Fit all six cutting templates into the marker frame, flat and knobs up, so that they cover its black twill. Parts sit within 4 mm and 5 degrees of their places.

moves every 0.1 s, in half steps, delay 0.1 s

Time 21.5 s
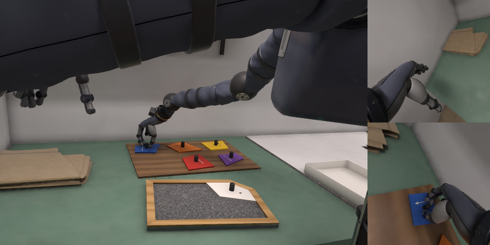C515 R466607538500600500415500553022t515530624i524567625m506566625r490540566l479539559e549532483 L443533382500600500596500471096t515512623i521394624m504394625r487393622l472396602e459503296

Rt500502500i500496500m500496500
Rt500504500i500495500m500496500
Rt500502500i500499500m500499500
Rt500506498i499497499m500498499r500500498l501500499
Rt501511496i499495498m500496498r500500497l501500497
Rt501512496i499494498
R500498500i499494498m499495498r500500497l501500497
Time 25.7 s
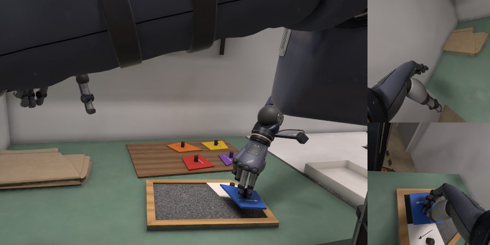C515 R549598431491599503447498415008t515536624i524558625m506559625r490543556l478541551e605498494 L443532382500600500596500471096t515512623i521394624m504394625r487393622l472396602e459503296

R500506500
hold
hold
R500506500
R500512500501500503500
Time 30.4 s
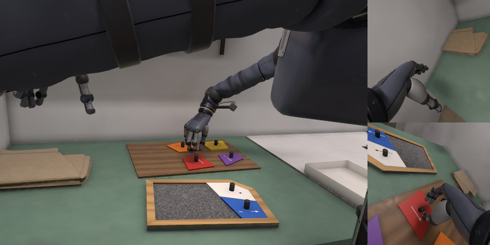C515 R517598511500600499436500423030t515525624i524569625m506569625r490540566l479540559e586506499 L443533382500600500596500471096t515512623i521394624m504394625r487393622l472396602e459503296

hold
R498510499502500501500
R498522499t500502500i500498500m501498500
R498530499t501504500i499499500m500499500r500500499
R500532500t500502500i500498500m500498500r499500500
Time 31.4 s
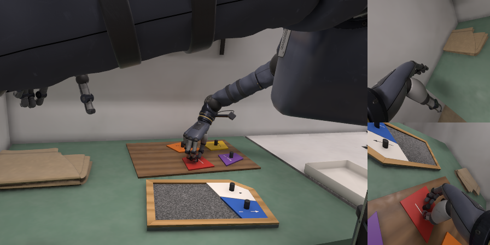C515 R517606511500600500436500423023t515529624i524566625m506567625r490540566l479540559e583513496 L443533382500600500596500471096t515512623i521394624m504394625r487393622l472396602e459503296

R500500500t500504500i500493500m500496500
Rt500504500i500491500
Ri500496500m500496500
Rt500503500i500496500m500496500
Rt500503500i500498500m500496500
Rt500504500m500496500
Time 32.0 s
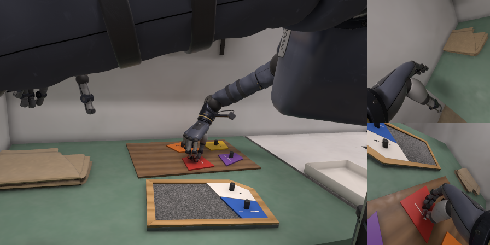C515 R517606511500600500436500423014t515532624i524559625m506561625r490540567l479540559e583513496 L443533382500600500596500471096t515512623i521394624m504394625r487393622l472396602e459503296

Rt500501500m501500500r500500499
Rt500505498i499497499m500499499r500500497l500500499
R500498500t501506498l500500497
R500496500t501506498r500500497
R500484500t501506498i499496498m500498499r500500497l501501498
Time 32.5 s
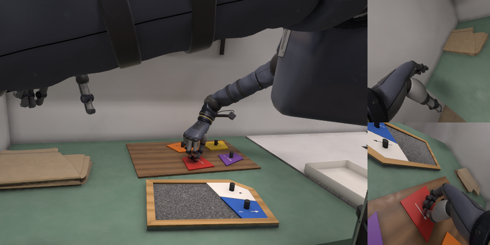C515 R517606511500600500436500423010t515534624i524558625m506559625r490540564l479540557e583513496 L443533382500600500596500471096t515512623i521394624m504394625r487393622l472396602e459503296

R500470500t501508498i499495498m500497499r500500497l501501498
R500458500i499494498r500500497l501501498
R501454498m500497499r500500497l500500498
R501458498t501509497i499494498m500496498l500500498
R500468500t501511497i499493498r500501497l500500498
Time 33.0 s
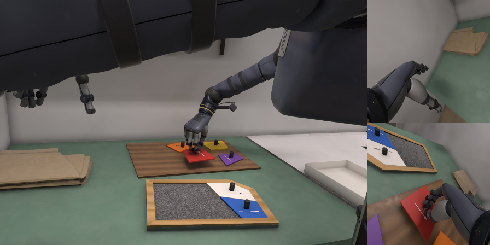C515 R517597511500600501436500423009t515534624i524558625m506558624r490540560l479541554e586507498 L443532382500600500596500471096t515512623i521394624m504394625r487393622l472396602e459503296

R500482500l500501498
Ri498493498m500496499
Rr500501499l500501499
hold
hold
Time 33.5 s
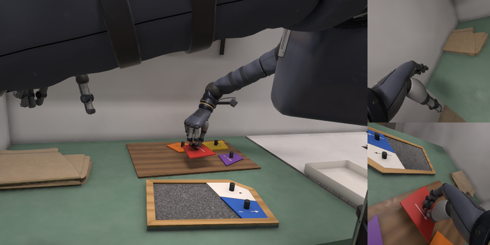C515 R517594511500600500436500423008t515535624i524558625m507558625r490541557l478542551e587503499 L443533382500600500596500471096t515512623i521394624m504394625r487393622l472396602e459503296

R498498485500508500500r499501499
R493498468500520500500
R491498453500532500500
R488500437500540500500
R485500424500548500500
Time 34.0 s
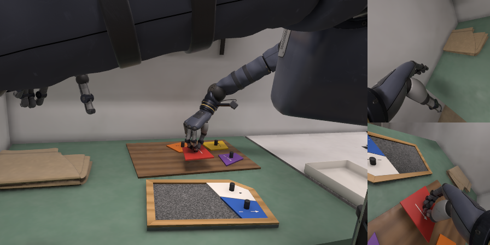C515 R516594503500600500424500435008t515535624i524557625m507558625r490542556l478542551e589498500 L443533382500600500596500471096t515512623i521394624m504394625r487393622l472396602e459503296

R485500419499550502500
R489498440499538502500
R493498465499522502500
R495498481499514502500
R496500484500512500500
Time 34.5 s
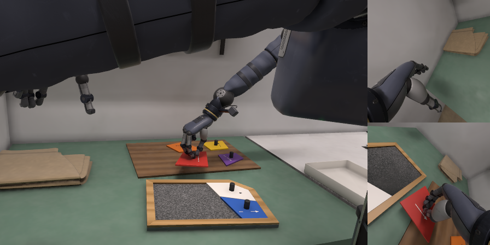C515 R513594488500600500407500463008t515535624i524558625m507558625r490542556l478542551e590490502 L443533382500600500596500471096t515512623i521394624m504394625r487393622l472396602e459503296

R497500482500512500500
R497500482500512500500
R498498480500512500500
R496498479499512502500
R496500479497512501500e501508498
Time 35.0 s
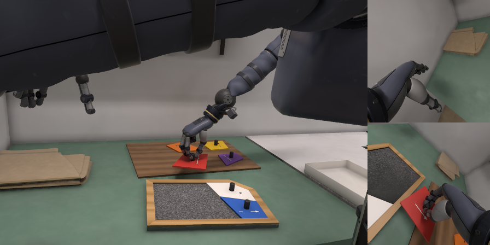C515 R512594483500600500403500474008t515535624i524558625m507558625r490542556l478542551e590489502 L443533382500600500596500471096t515512623i521394624m504394625r487393622l472396602e459503296

R495500476498514499500e504510498
R492498467500520500500e518528490
R493500456500528500500
R492500455502532501500
R488498446501536503500
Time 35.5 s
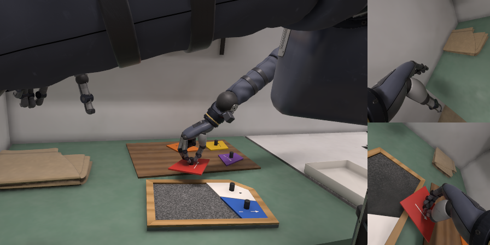C515 R510594474500600499400499492008t515535624i524557625m507558625r490542556l478542551e594496499 L443533382500600500596500471096t515512623i521394624m504394625r487393622l472396602e459503296

R486498429499546502500
R485500416500554500500
R482500410500558500500e521650387
R481498407500558500500e503644369
R480498404502558501500e487632355
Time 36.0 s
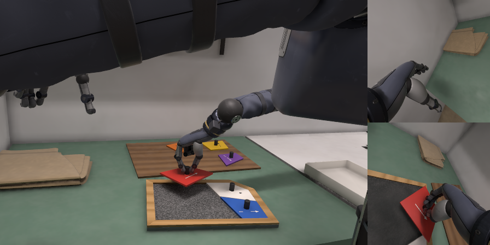C515 R507594454498600499408499539008t515535624i524557625m507558625r490542556l478542551e603527480 L443533382500600500596500471096t515512623i521394624m504394625r487393622l472396602e459503296

R480500404502558501500e470612347
R482502405499556502500e460590348
R482508413499552502500e457566361
R484518425500544500500e458542387
R489528444500532500500e463524429
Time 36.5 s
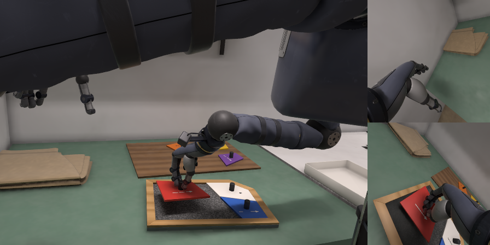C515 R502595430496600500440498580008t515535624i524558625m507558625r490542556l478542551e596554441 L443532382500600500596500471096t515512623i521394624m504394625r487393622l472396602e459503296

R494536471500516500500e478510471
R499532490500506500500e492504493
R500516500e498500499
R500504500
hold
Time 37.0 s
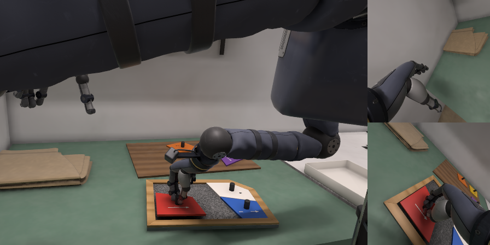C515 R501602425497600501449497586008t515535624i524558625m507558625r490542556l478542551e592557431 L443532382500600500596500471096t515512623i521394624m504394625r487393622l472396602e459503296

hold
R500506500501498498500
R500512500503498499500
R500512500
R499510497
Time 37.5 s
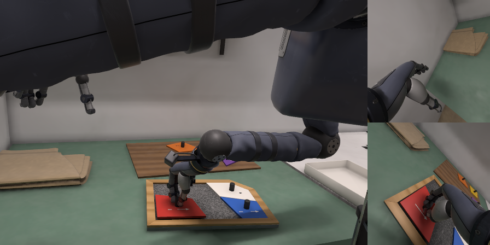C515 R501604425497600502449497586008t515535624i524558625m507558625r490542556l478542551e591557431 L443533382500600500596500471096t515512623i521394624m504394625r487393622l472396602e459503296

R497506493e492502505
R493502491e487502511
R496502495
hold
Rt502510497m499495498r500501500
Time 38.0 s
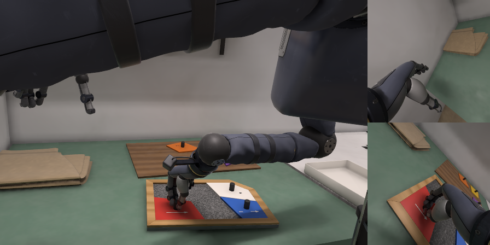C515 R500605424497600502449497586008t515535624i524557625m507558625r490542556l478542551e590557432 L443533382500600500596500471096t515512623i521394624m504394625r487393622l472396602e459503296

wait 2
Rt501505499i499496499m500498499
Rt501500500i501500500m501500500r500499500
Rt500498500i500501500m501502500
Rt500497500i500503500m500503500
hold
Rt500499500
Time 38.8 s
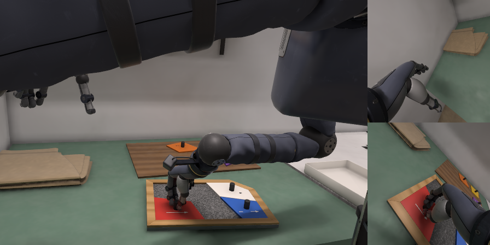C515 R500605423497600502448497586013t515532624i524560626m506561625r490542556l478542551e590557432 L443533382500600500596500471096t515512623i521394624m504394625r487393622l472396602e459503296

hold
hold
R499488502498500499500t500493500i500508500m500507500r500499502l500499502
R500464504498502496500r500499504
R512454526496510495500l501498505
R534464564498522496500r500499506l500499504
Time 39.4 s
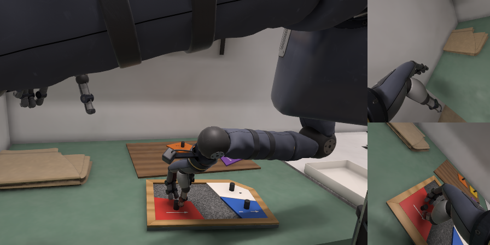C515 R500600424498600500450499586027t514526624i524568626m506568625r490541559l478541553e589558432 L443533382500600500596500471096t515512623i521394624m504394625r487393622l472396602e459503296

R550482595499532497500l500500503e538486530
R557492611499536497500r500500504l500500502e542480535
R560498615501538498500t501499500r500500502e543478530
R560500615500540500500r500500502l500500501e541478525
R561500613500540500500l500500501e536480521
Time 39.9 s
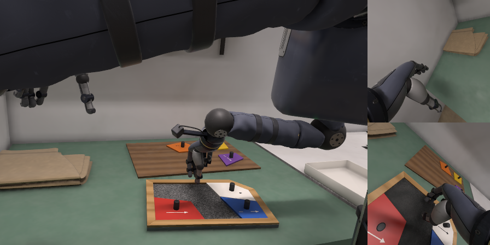C515 R514597451500600499479501598029t515525624i524569626m506569625r490540565l478540558e599553438 L443532382500600500596500471096t515512623i521394624m504394625r487393622l472396602e459503296

R560500615503540499500e530482520
R561500616503540499500e522484518
R561500616501540498500e516486516
R560500615501540498500l501499501e509490517
R560500615501540498500e502492520
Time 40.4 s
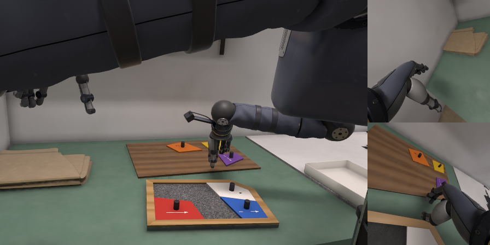C515 R531597482500600499516501599030t515524624i524569626m506569625r490540566l478540559e607548444 L443532382500600500596500471096t515512623i521394624m504394625r487393622l472396602e459503296

R560500615501540498500e497496521
R560500615503540499500e490496524
R560500610503538499500e485498529
R556500605500536500500e481498533
R546504590500532500500e477498531
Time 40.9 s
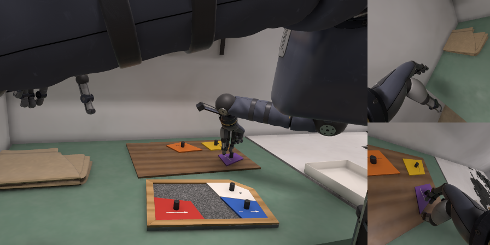C515 R547597513500600499551501586030t515524624i524569626m506569625r490540566l479539559e605547450 L443533382500600500596500471096t515512623i521394624m504394625r487393622l472396602e459503296

R535506570501524498500e480498525
R524506542501514498500e488500516
R510502518503506499500e496500507
hold
hold
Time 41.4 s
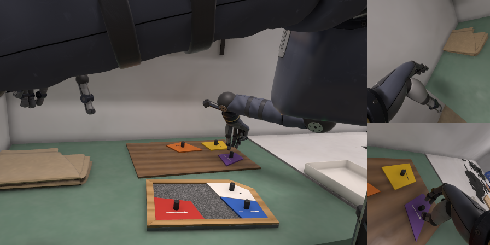C515 R554598526500600500564500577030t515524624i524569626m506569625r490540566l479539559e601547456 L443533382500600500596500471096t515512623i521394624m504394625r487393622l472396602e459503296

hold
R501512498
R503522499t500503500i500498499m500498500
R503530499i500496499r500500499
R500532500t500502500i500498500r500500499
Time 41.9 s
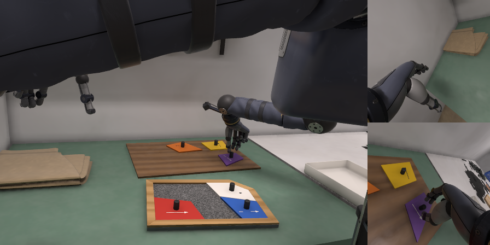C515 R554601526500600500563500577027t515526624i524568625m506568625r490540566l479539559e601547455 L443533382500600500596500471096t515512623i521394624m504394625r487393622l472396602e459503296

R500526500t500502500i500498500m500499500
R500516500t500499500i500501500m500501500r500500501
R500508500t499500500m501500500
hold
hold
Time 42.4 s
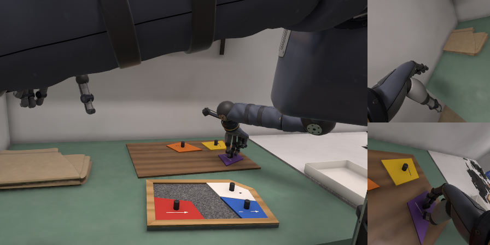C515 R554606526500600500563500577025t515527624i524567625m507567625r490540566l479539559e599548454 L443532382500600500596500471096t515512623i521394624m504394625r487393622l472396602e459503296

Rt500503500i500497500m500496500
Rt500507500i500492500m499493500
Rt501504500i500499500m499498500r500500499
Rt500501500i500498500m500498500
Rt500503500i500495500m500495500
Ri500496500m500495500
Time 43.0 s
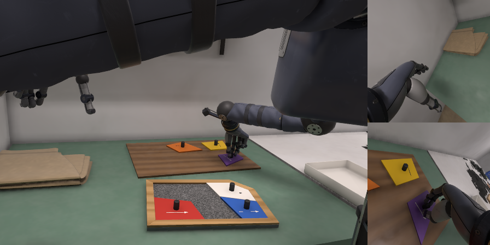C515 R554606526500600500563500577017t515532624i524563625m506563625r490540566l479539559e599548454 L443533382500600500596500471096t515512623i521394624m504394625r487393622l472396602e459503296

Rt500504500i500496500
Rt500501500i499499500
Rt500505498i499497499m500498499r500500499l500500499
Rt501509497i499495498m500496498r500500497l500500497
Rt501510497l501500497
R500498500i499494498m500495498r500500497
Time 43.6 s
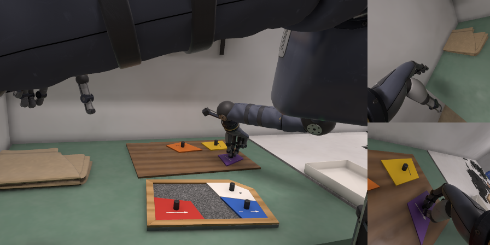C515 R554606526500600500563500577009t515534624i524559625m506558625r490540565l479539558e599548454 L443533382500600500596500471096t515512623i521394624m504394625r487393622l472396602e459503296

R500492500r500500497l501501498
R500478500t501510497l501500498
R500464500i499494498r500500497l500500498
R500454500r500500497l500500498
R500454500l500500498e510490511
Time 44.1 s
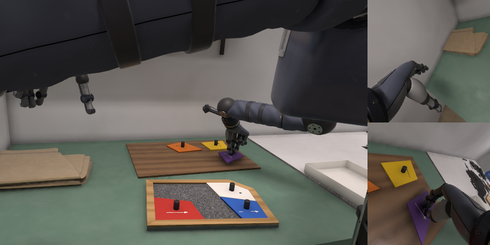C515 R554602526500600500563500577008t515535624i524559625m506557625r490540560l479539555e600548455 L443533382500600500596500471096t515512623i521394624m504394625r487393622l472396602e459503296

R500464500t501511497r500501498l500501498e509490512
R500476500i498493498
R500488500l500501499
Rm499495498r499501499l500501499
hold
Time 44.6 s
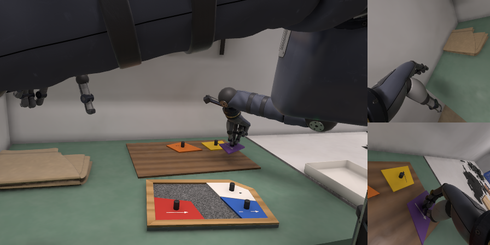C515 R554594526500600500563500577008t515535624i524559625m506557625r491540558l479540552e602546456 L443533382500600500596500471096t515512623i521394624m504394625r487393622l472396602e459503296

hold
R489500484500494500500m500496498r500502499l500501499
R475500469500486500500
R461500451497478501500
R451498438497472501500
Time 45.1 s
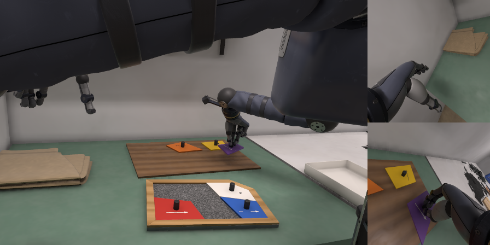C515 R551594523500600500559500580008t515535624i524559625m506557625r490543556l478542551e602546455 L443532382500600500596500471096t515512623i521394624m504394625r487393622l472396602e459503296

R439498422497464501500e510500487
R431500412497458501500e508500491
R427500408496456500500e500502493
R425500407496456500500e491506495
R424500406496456500500e485508498
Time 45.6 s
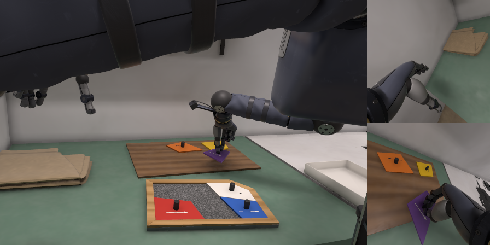C515 R535594502501600497529502596008t515535624i524558625m506557625r490543556l478542550e604547452 L443532382500600500596500471096t515512623i521394624m504394625r487393622l472396602e459503296

R424500406496456500500e477512500
R424500406497456501500e471514501
R425500404497456501500e465516500
R425500404497456498500e457516498
R425500407497456498500e451516496
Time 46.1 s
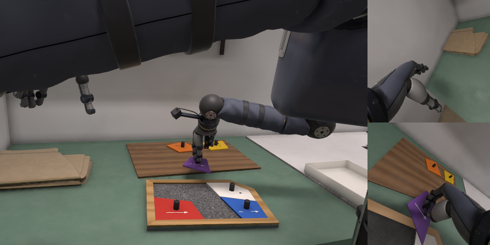C515 R514594476503600496488504599008t515535624i524558625m506557625r490543556l478542550e597550452 L443533382500600500596500471096t515512623i521394624m504394625r487393622l472396602e459503296

R428500410497458498500e448518494
R431502412497460498500e447518492
R441512427498466499500e455514490
R456524446497474501500e468510490
R476530467497486501500e485506494
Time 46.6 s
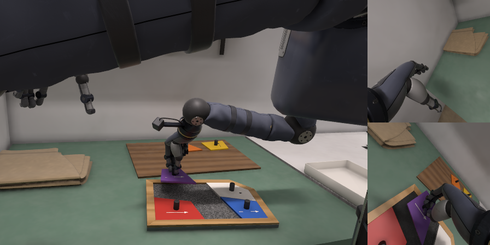C515 R496595453508600496453507588008t515535624i524558625m506557625r490543556l478542550e583555450 L443533382500600500596500471096t515512623i521394624m504394625r487393622l472396602e459503296

R492528486497494501500
R499518497
hold
R500500500
hold
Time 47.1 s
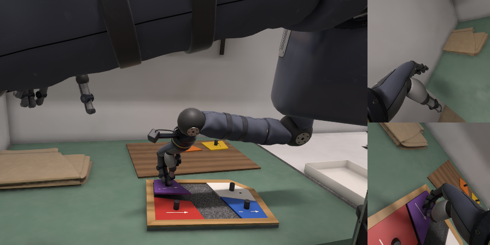C515 R492601448508600495447508584008t515535624i524558625m506557625r490543556l478542550e581556449 L443532382500600500596500471096t515512623i521394624m504394625r487393622l472396602e459503296

R500500500
R502504501
R503508499
R503510499502500501500
R500508500t501511496m500497499
R496506502
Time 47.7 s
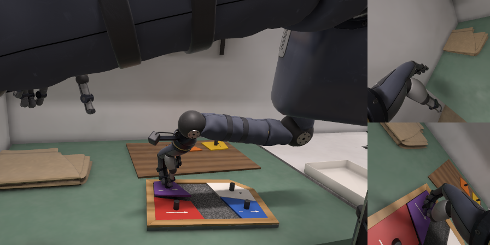C515 R493603448507600496447507584008t515535624i524558625m506557625r490543556l478542550e582556448 L443533382500600500596500471096t515512623i521394624m504394625r487393622l472396602e459503296

R494502506
R497502505501500503500
R500504500503500507500
R503506499504500509500
R503508499504500509500
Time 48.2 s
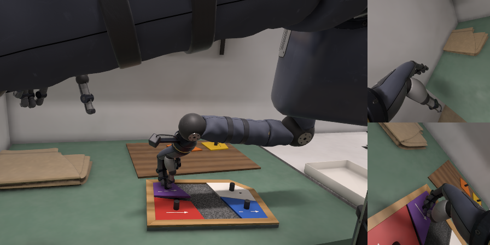C515 R492604449504600497446505584008t514535624i523558625m506556625r490543556l478542550e582556448 L443532382500600500596500471096t515512623i521394624m504394625r487393622l472396602e459503296

R501508498504500509500
R501506498503500507500
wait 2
Rt501509497i499495498m500498499
Rt500503500i500498500m500499500
Rt500499500i500501500m500501500
R500502500t500498500i500502500m500502500
R500502500t500498500i500503500m500503500
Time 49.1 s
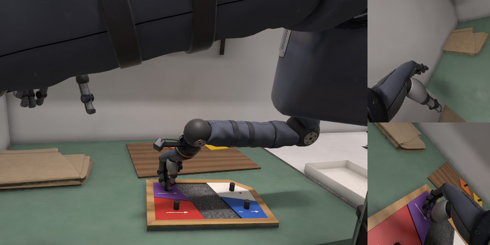C515 R492605449499600500446500584010t514533624i524558626m506557625r490543556l478542550e585555448 L443532382500600500596500471096t515512623i521394624m504394625r487393622l472396602e459503296

Rt500498500
hold
Rt501500500i500502500m500503500r500499502l500499502
R500496500t501498500i500504500m500505500r500499504l500499503
R501476503t501494500i500508499m500509500r500497505l501498506
R500456512503502499500r500499506l501499503
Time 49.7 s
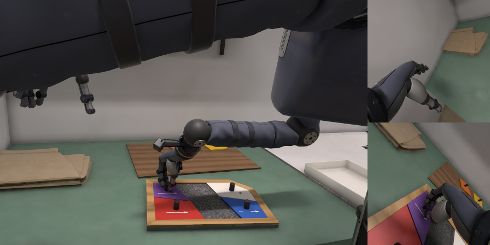C515 R492605449499600499446500584017t514531624i524563626m506562625r490542558l478541552e585555448 L443532382500600500596500471096t515512623i521394624m504394625r487393622l472396602e459503296

R506458548501514498500i500504500l501498503
R511472588501526498500t500498500r500500504l501499503e498490527
R513486615500532500500r500500502e498488534
R514494625500536500500m501500500r500500502l500500502e495490532
R515498628500536500500e491490527
